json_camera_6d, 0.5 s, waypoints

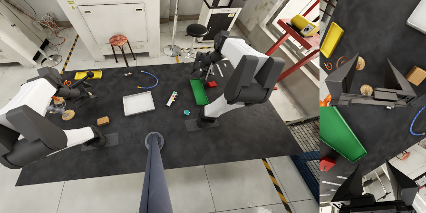R 231 -203 673, -29 4 96, -94 -22 -27, 67. L -389 -90 627, 6 2 100, 54 84 -5, 72. Camera 625, 0 -46 -89
{"right": {"position": [0.231, -0.203, 0.673], "rotation": [-0.202, 0.974, -0.105, -0.936, -0.223, -0.273], "gripper": 0.067}, "left": {"position": [-0.389, -0.090, 0.627], "rotation": [0.843, -0.537, -0.037, 0.535, 0.843, -0.053], "gripper": 0.072}}

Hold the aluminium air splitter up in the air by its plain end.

{"right": {"position": [0.208, -0.201, 0.682], "rotation": [0.079, 0.996, -0.051, -0.925, 0.054, -0.375], "gripper": 0.056}, "left": {"position": [-0.315, -0.126, 0.627], "rotation": [0.995, -0.084, -0.048, 0.081, 0.995, -0.050], "gripper": 0.066}}
